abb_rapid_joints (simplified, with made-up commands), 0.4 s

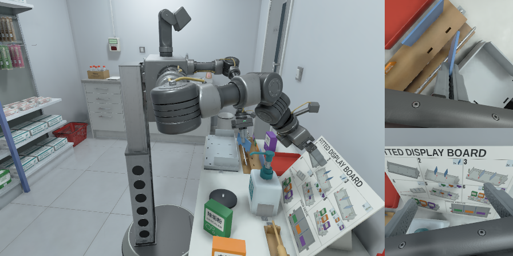R joints 65 97 -57 122 -55 -12 -67, 472 -551 290, 70 0 -72, 0 -100 0, 110. L joints 93 2 -113 101 -46 -9 -67, 459 -77 103, 9 -37 -92, -96 -27 2, 3. Torso joints 789. Base. Camera 32 -1086 607, 13 92 -38, 99 -13 1
T_ROB_R: MoveAbsJ [65.2,97.0,-57.0,121.8,-55.4,-11.8,-66.8], v10, fine, tool0;
T_ROB_R: g_MoveTo 110.0;
T_ROB_L: MoveAbsJ [93.2,2.0,-112.6,101.5,-46.1,-9.4,-67.4], v10, fine, tool0;
T_ROB_L: g_MoveTo 3.2;
Set_torso [789.4];
Set_base [0.0,0.0,0.0];

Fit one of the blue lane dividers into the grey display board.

T_ROB_R: MoveAbsJ [65.2,97.0,-57.0,121.8,-55.4,-11.9,-66.7], v10, fine, tool0;
T_ROB_L: MoveAbsJ [94.5,5.5,-113.8,114.0,-51.7,-21.1,-44.7], v150, fine, tool0;
T_ROB_L: g_MoveTo 0.0;
